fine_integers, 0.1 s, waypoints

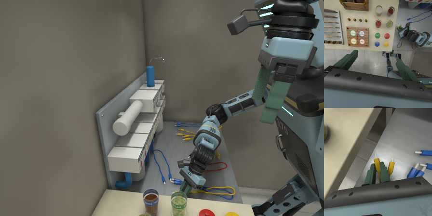R 517 90 29, 42 34 -84, 62 -78 0, 14. L 355 331 561, 13 -2 -99, -17 -99 0, 110. Base. Camera 496 689 693, 15 -91 -38, -99 -15 -3
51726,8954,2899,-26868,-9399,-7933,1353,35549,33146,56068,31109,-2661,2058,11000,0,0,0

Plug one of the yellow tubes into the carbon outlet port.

51551,8721,8685,-26841,-9478,-7898,0,35526,33128,56089,31108,-2660,2065,11000,3,-47,5
